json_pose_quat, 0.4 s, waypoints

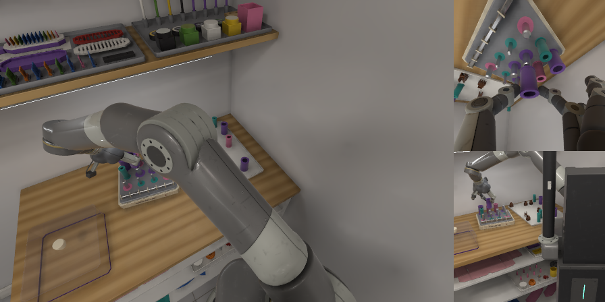R 523 549 160, 49 -14 -86, 44 89 11, 33, tips 0 -30 176, 30 111 168, 0 27 178, -30 110 168. Base. Camera 18 159 778, 66 2 -75, 3 -100 0
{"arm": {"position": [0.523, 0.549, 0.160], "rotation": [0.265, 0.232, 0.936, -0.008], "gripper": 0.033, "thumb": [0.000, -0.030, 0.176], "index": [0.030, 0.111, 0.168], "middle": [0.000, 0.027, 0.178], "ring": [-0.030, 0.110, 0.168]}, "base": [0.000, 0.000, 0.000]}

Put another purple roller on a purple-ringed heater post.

{"arm": {"position": [0.523, 0.549, 0.144], "gripper": 0.018, "thumb": [0.000, -0.027, 0.175], "middle": [0.000, 0.021, 0.177], "ring": [-0.030, 0.110, 0.167]}}
